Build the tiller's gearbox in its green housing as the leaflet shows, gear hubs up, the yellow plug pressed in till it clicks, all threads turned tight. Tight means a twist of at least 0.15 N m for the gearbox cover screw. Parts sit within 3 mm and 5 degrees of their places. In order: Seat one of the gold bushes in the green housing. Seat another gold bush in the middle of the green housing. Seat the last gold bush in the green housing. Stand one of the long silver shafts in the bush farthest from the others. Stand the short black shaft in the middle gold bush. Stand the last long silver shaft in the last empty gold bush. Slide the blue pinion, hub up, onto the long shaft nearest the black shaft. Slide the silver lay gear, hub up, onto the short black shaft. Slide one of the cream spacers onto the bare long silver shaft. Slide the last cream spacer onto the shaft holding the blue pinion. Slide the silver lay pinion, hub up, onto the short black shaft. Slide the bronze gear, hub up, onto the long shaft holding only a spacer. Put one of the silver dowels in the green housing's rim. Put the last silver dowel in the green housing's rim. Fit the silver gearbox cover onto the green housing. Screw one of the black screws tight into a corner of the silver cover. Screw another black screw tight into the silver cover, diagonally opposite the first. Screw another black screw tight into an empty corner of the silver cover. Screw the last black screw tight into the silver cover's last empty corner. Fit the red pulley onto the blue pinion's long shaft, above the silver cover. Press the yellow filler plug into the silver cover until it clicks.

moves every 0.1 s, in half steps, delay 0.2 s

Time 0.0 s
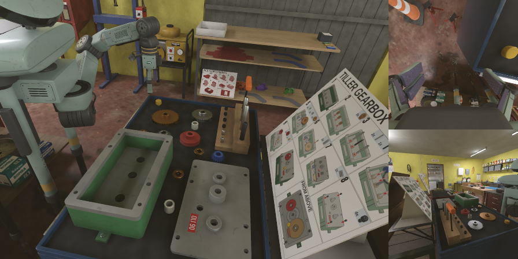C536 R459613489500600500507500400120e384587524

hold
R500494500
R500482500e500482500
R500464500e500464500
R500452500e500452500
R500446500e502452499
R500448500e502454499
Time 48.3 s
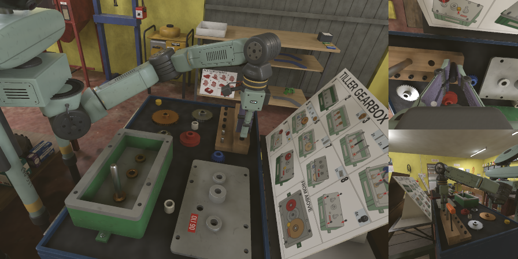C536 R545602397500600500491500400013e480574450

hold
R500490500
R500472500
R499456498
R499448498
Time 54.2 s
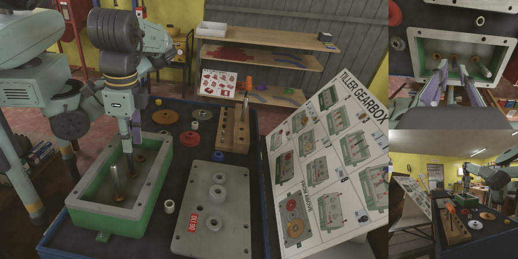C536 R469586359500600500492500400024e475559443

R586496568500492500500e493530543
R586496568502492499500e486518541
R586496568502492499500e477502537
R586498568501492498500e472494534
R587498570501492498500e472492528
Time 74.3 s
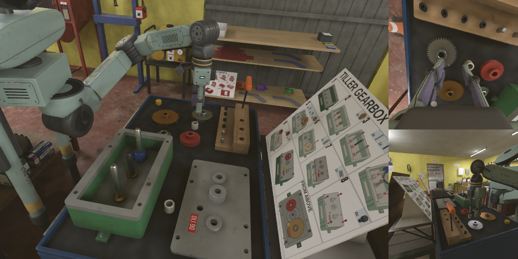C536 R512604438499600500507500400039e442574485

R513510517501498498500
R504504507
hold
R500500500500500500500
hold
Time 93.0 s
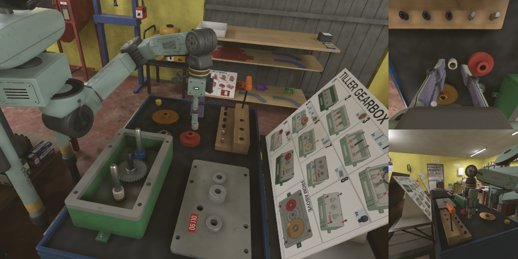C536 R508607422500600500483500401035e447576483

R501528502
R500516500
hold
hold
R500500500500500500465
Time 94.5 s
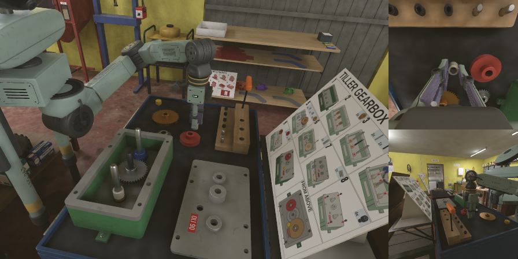C536 R508613422500600500483500401021e447579484

R472444464
R454442442
R443442426e503448472
R440446423e504446468
R438446421e505446465
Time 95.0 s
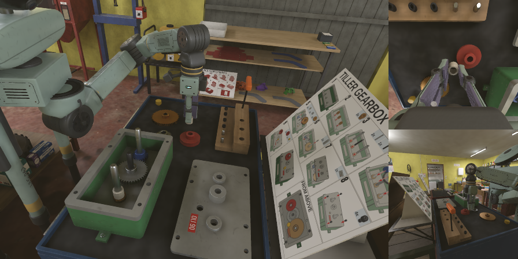C536 R500600412500600500483500401021e448569479

R437444419
R437446419
R437446419e523460453
R437448419e538474449
R443454424e552486445
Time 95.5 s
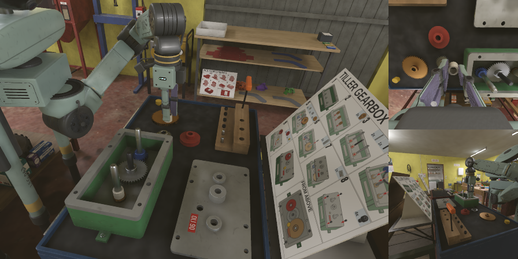C536 R483585391500600500483500401021e451556469

R447466431e543484450
R455482439e534488456
R466496457e529498468
R478502473e525506479
R491504488e516506490
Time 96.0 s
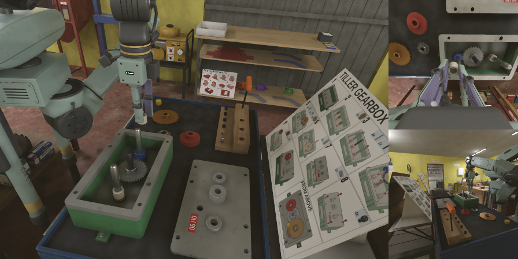C536 R471578374500600500483500401021e460552457

R497502497
hold
hold
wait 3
R500510500
R500518500
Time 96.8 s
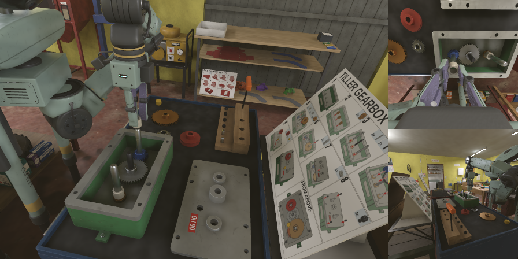C536 R469579373500600500483500401021e462553456

R500524500
R500530500
R500546500
R500564500
R500568500e506524515
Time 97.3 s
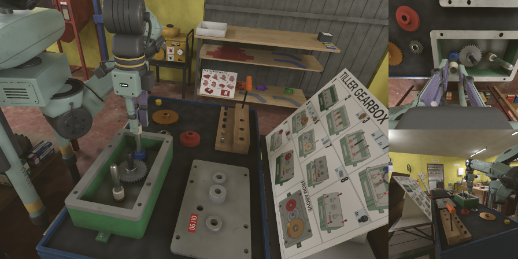C536 R469586373500600500483500401021e464556457

R500562500e504520514
R500544500
R500528500
R500514500
hold
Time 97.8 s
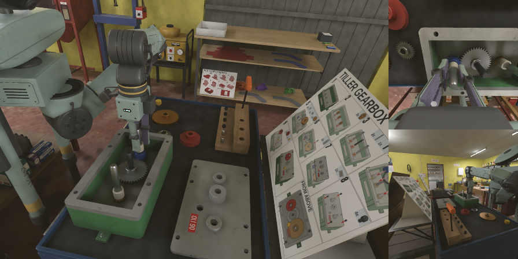C536 R469599373500600500483500401021e465561460

hold
R500502500500500500510
hold
hold
hold
R501488502
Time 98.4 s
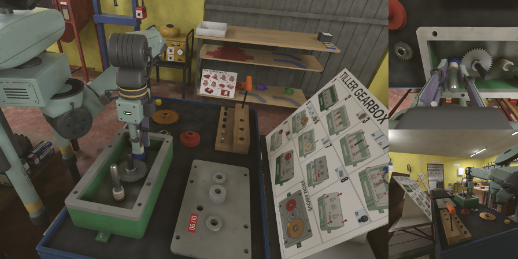C536 R469600373500600500483500401027e465562460

R501468502
R500448500
R499434498
R500428500
R501428502e487468483
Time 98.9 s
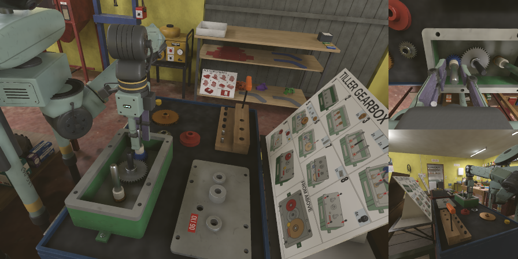C536 R469595373500600500483500401032e465560459

R506434517e484478496
R516448543e483498515
R526480568500500500507e485526539
R531518581e488548555
R531550581e483558562
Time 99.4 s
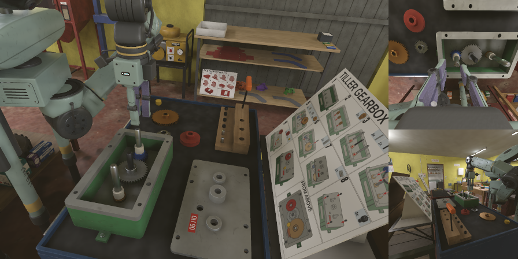C536 R471577377500600500483500401032e462555458

R528570575e460548568
R524578566e452540562
R521582557e444530556
R518580547e456532545
R515570540e464528534
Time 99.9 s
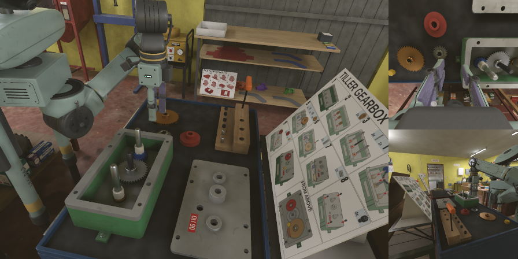C536 R479592398500600499483499401039e451569477

R510552529e469516525
R507534519e471498514
R504518509e479494508
R501508504
hold
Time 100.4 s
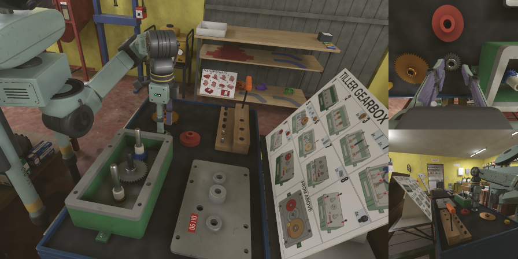C536 R482606406500600500483500401039e444572483

hold
hold
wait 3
R500514500
R498528501
R499532502
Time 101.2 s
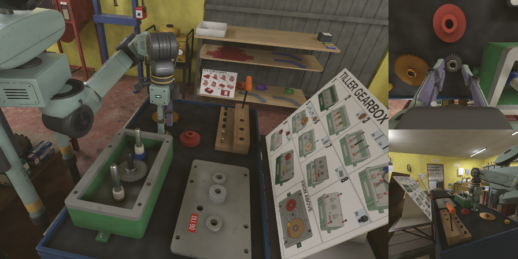C536 R482607406500600500483500401039e443572483

R501526502
R500516500
hold
hold
R500500500500500500461
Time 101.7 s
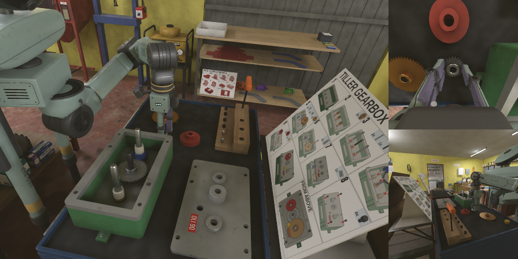C536 R482613406500600500483500401039e443576485

hold
hold
hold
hold
hold
hold
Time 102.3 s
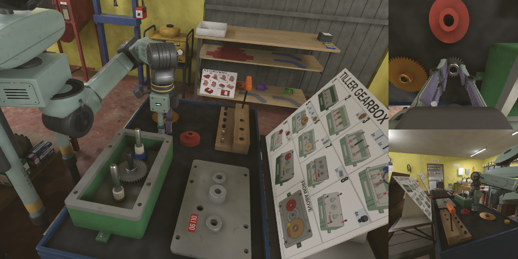C536 R482613406500600500483500401026e443576485

hold
R500496500
R499478496
R497454490
R493428475e507450473
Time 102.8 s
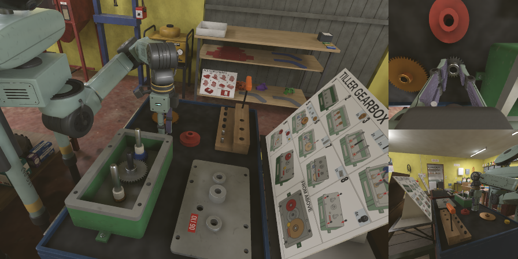C536 R482613406500600500483500401025e443575484

R487410458e513434462
R483404444e518428450
R481410435e521430445
R477418427e525436438
R475426420e544456433
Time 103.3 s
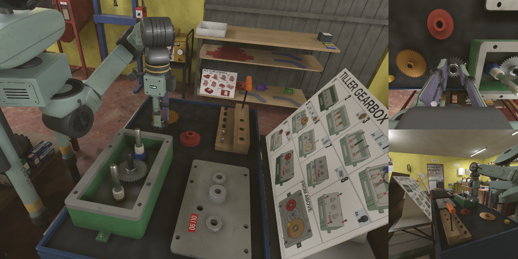C536 R479592397500600500483500401025e447559474

R472444410e553466426
R470464402e566478419
R468484395e576492412
R469502397e579506409
R475524420e571524425
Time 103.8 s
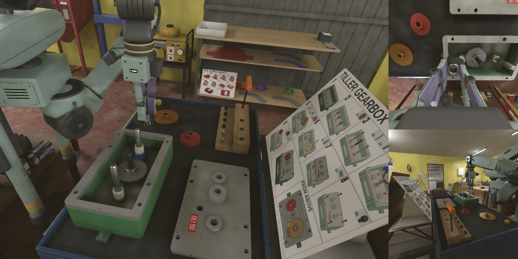C536 R472577374500600500483500401025e462551453

R484540448e552530453
R491542473
R497530490
R499516498
hold
